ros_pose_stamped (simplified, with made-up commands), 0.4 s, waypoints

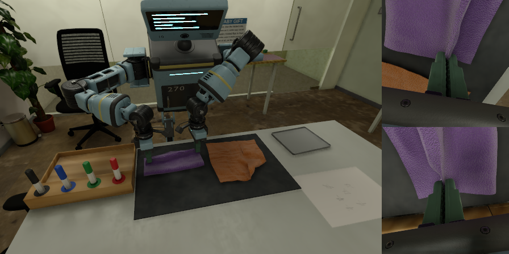R 496 -221 789, 2 0 -100, 100 9 2, 2. L 470 -6 788, 3 1 -100, -99 -11 -3, 2. Base. Camera 1128 -147 1351, -82 14 -55, 18 98 -2
right_pose: {position: {x: 0.4959, y: -0.2212, z: 0.7889}, orientation: {x: 0.673, y: 0.739, z: 0.006, w: 0.009}}
right_gripper: {position: 0.0025}
left_pose: {position: {x: 0.4702, y: -0.0064, z: 0.7877}, orientation: {x: -0.745, y: 0.667, z: -0.008, w: 0.011}}
left_gripper: {position: 0.0023}
base: {forward: 0.0000, left: 0.0000, turn_left: 0.000}

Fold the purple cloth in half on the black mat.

right_pose: {position: {x: 0.5022, y: -0.2203, z: 0.7709}, orientation: {x: 0.673, y: 0.739, z: 0.005, w: 0.009}}
right_gripper: {position: 0.0135}
left_pose: {position: {x: 0.4764, y: -0.0055, z: 0.7677}, orientation: {x: -0.743, y: 0.669, z: -0.008, w: 0.008}}
left_gripper: {position: 0.0133}
base: {forward: 0.0000, left: 0.0001, turn_left: 0.000}
